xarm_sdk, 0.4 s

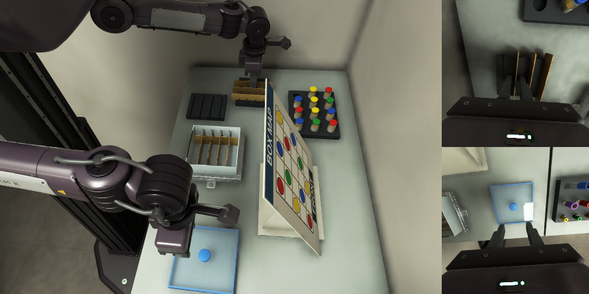R 276 -228 142, -1 0 -100, -1 -100 0, 46. L 381 331 36, 0 0 -100, -4 -100 0, 16. Base. Camera 392 -420 708, -11 58 -80, 99 11 -5
right.set_servo_cartesian([275.6, -227.9, 142.3, -179.8, 0.3, -0.4])
right.set_gripper_position(354)
left.set_servo_cartesian([380.8, 330.8, 36.3, -179.9, -0.2, -2.2])
left.set_gripper_position(127)
base.move(0.0, 0.0, 0.0)

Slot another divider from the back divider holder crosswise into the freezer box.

right.set_servo_cartesian([275.8, -227.9, 142.2, -179.8, 0.3, -0.4])
left.set_servo_cartesian([380.6, 330.2, 36.6, -179.9, -0.1, -1.7])
left.set_gripper_position(3)
base.move(-0.2, 0.1, 0.0)
